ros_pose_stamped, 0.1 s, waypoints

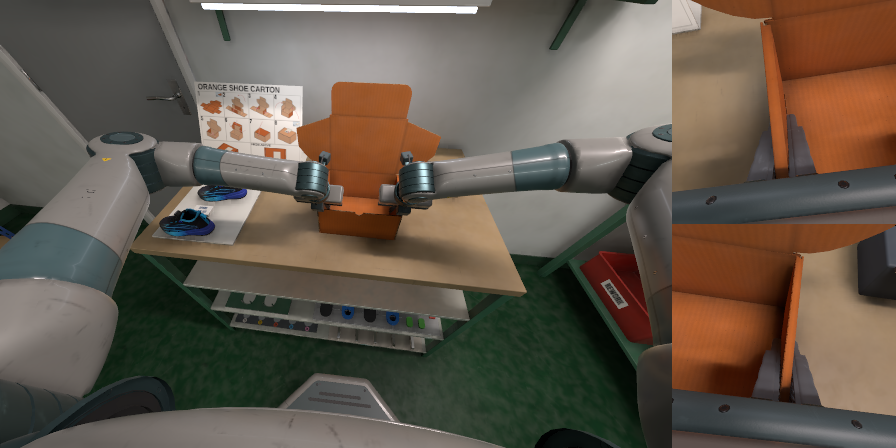R 658 -129 38, 55 -2 -84, -3 -100 0, 9. L 667 96 25, 57 -2 -82, -3 -100 0, 9. Base. Head 6 49. Camera 130 7 547, 66 7 -75, 10 -100 0
right_pose: {position: {x: 0.6583, y: -0.1290, z: 0.0383}, orientation: {x: 0.958, y: -0.017, z: 0.287, w: 0.005}}
right_gripper: {position: 0.0089}
left_pose: {position: {x: 0.6665, y: 0.0960, z: 0.0252}, orientation: {x: 0.955, y: -0.016, z: 0.296, w: 0.004}}
left_gripper: {position: 0.0090}
base: {forward: 0.0000, left: 0.0000, turn_left: 0.000}
head: {pan: 0.098, tilt: 0.850}

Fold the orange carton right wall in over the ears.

right_pose: {position: {x: 0.6604, y: -0.1303, z: 0.0321}, orientation: {x: 0.954, y: -0.019, z: 0.299, w: 0.008}}
right_gripper: {position: 0.0000}
left_pose: {position: {x: 0.6681, y: 0.0958, z: 0.0150}, orientation: {x: 0.947, y: -0.018, z: 0.321, w: 0.006}}
left_gripper: {position: 0.0000}
base: {forward: 0.0002, left: -0.0005, turn_left: 0.000}
head: {pan: 0.104, tilt: 0.849}
